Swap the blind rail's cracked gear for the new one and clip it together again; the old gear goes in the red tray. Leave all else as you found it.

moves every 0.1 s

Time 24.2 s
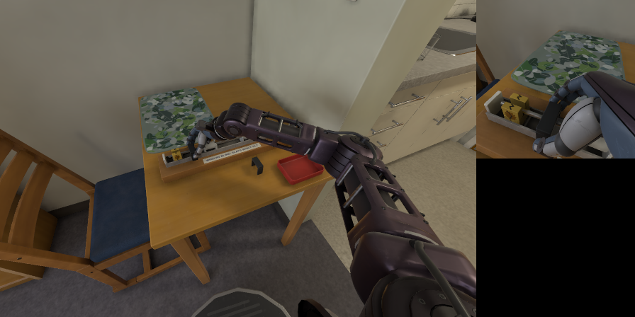C548 R465600352448582476459500591046t513510605i520568606m505567606r492534555l482532549e560573317 E485547

Rt500504500i500498500m500500499
Rt500504500i500501500
Rt500504500
Rt500504500
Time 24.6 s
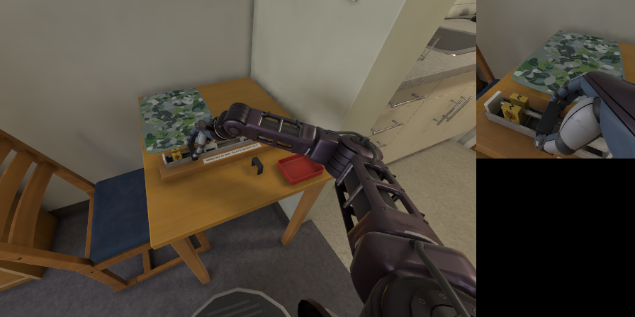C548 R465600351448582476459500591042t513514605i520568606m505568605r492534555l482532549e560573317 E485547

Ri500497500m500498500
Rt501515497i499491499m500492499r500500498l501501499
Rt502525493i499486498m500486497l501500498
R500499499499500504500t502529491i499485497m500485496r500500497
R500499500497500507500t502530490i499483496m500484495l500500498
R500498500496500509500r500500498l500500498
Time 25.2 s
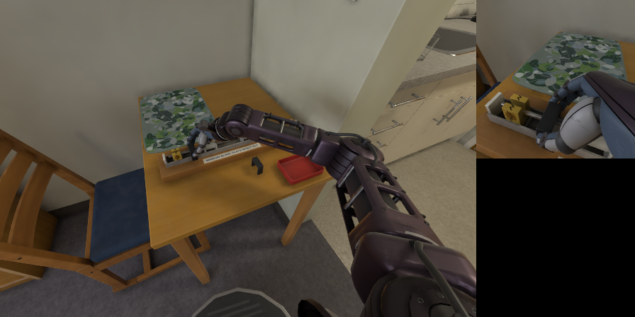C548 R465599351444579475459500591038t513516605i520566605m506566605r492534552l483533547e562574316 E485547

R500499499497500508500i499484497r500500498
R500500499t504530490m499485496r500500498l500501498
hold
Rr500500498l500501498
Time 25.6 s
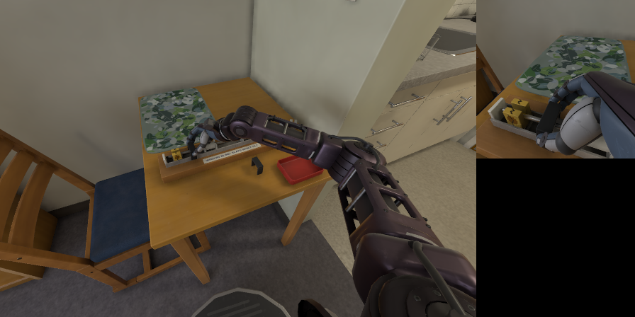C547 R465599352439574473459500591038t513516604i520566605m506566605r492533550l482534545e563576315 E485547

hold
hold
Rr500501499l500501499
hold
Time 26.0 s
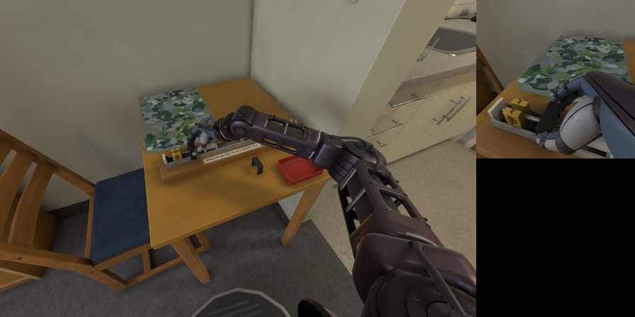C547 R465599352439574473459500591038t513516604i520566605m505566605r492534549l482534544e563576315 E485547

R499498499500501499500
R499494498501501497500
R499488498502500496500r499501499
R499483498502500494500
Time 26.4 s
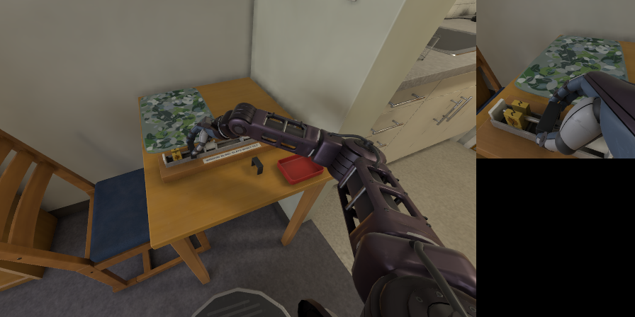C548 R465597351441577474459500591038t513516604i520566605m505566605r492535548l482535543e562574316 E485547

R498481499503500494500
R498481499503500494500
R503485493502500496500
R510491483
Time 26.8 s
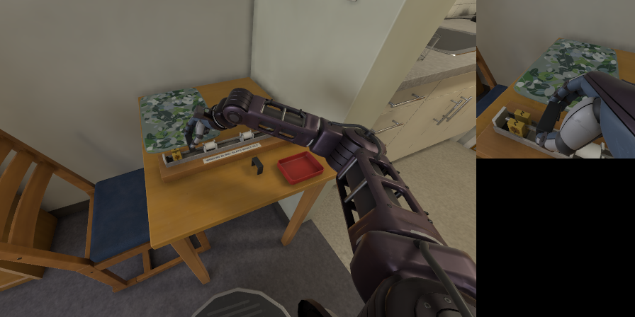C548 R465590351447582477459500591038t513516604i520566605m505566605r491535548l482535543e561569317 E485547

R517500473e523498492
R522507466
R524513462
R524519462
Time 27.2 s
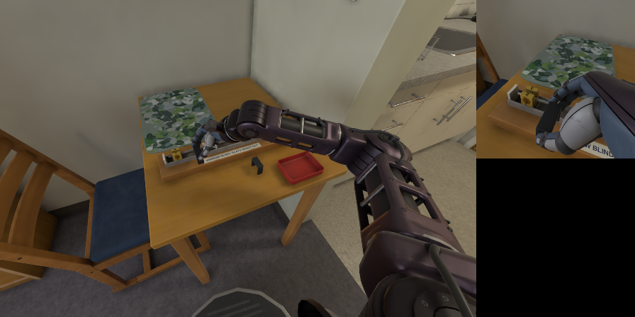C547 R474592339447582477460499591038t513516604i520566605m505566605r491535548l482535543e572570313 E485547

R520523468
R513526478
R507525488
R503521495499500500500
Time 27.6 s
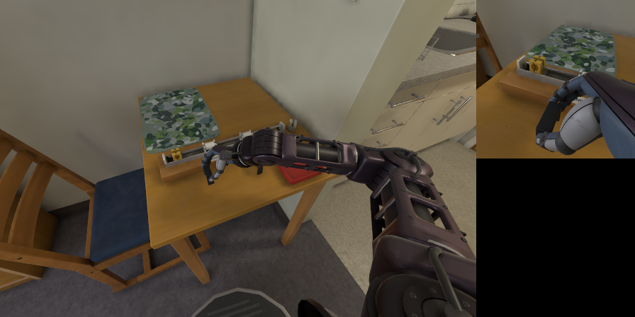C547 R480602329447582477459500591038t513516604i520566605m505566605r491535548l482535543e579575307 E485547

R500516498
R499512499
R499507499
hold
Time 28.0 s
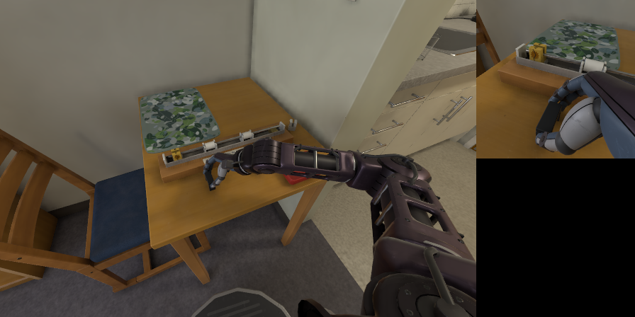C547 R480607329447581476459500591038t513516604i520566605m505566605r491535548l482535543e580578306 E485547

hold
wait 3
R499500501
hold
hold
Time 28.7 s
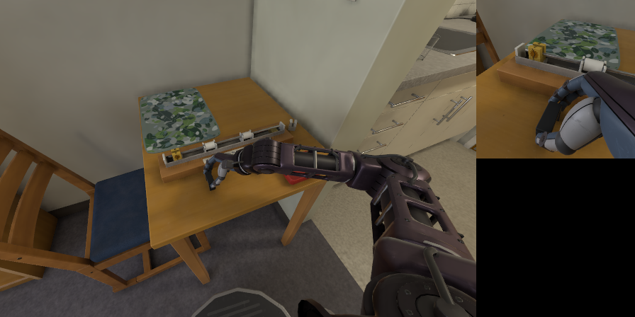C547 R480607329447582476459500591038t513516604i520566605m505566605r491535548l482535543e580578306 E485547

hold
R500499499t501516497i499492499m500492499
Rt501500500i500499500m500499500
Rt500498500i500502500m500502500
Rt500496500i500504500m500504500
